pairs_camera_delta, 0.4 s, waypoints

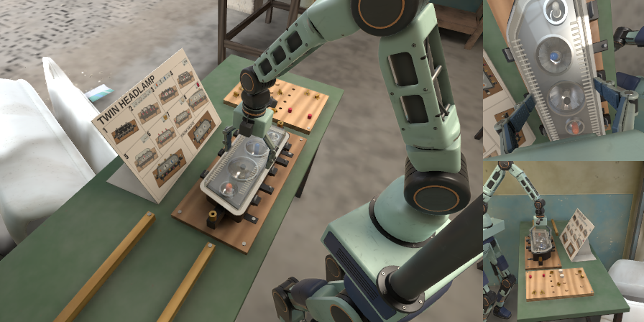R 20 -13 936, -7 67 74, 89 38 -26, 128. Base. Camera 765, 6 -67 -74

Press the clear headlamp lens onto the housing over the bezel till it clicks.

position x=-1 y=+7 z=+7 grip=-15
